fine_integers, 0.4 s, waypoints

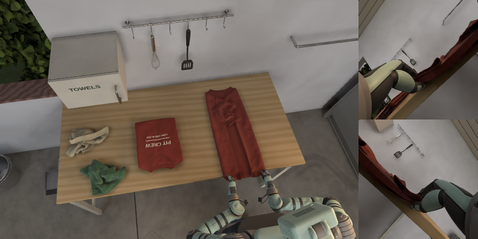R 430 -99 811, 79 0 -62, 62 0 79, 1, tips 12 32 105, 18 45 106, 3 46 107. L 429 112 810, 78 0 -62, -62 0 -78, 0, tips 13 -33 105, 18 -46 106, 4 -46 107. Base. Camera 89 479 2335, 46 -7 -89, -15 -99 0
42951,-9886,81094,16785,16798,8195,100,1239,3191,10512,1801,4476,10627,286,4626,10689,42930,11245,81043,-16821,16884,-8133,0,1310,-3330,10452,1821,-4555,10649,352,-4571,10682,0,0,0

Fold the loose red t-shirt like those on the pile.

42107,-9909,83289,17196,17230,7726,0,1800,7066,8165,1488,1672,9055,506,2860,9703,42064,11233,83293,-17164,17227,-7769,0,1779,-6929,8222,1463,-1700,9046,438,-2932,9770,10,-5,4
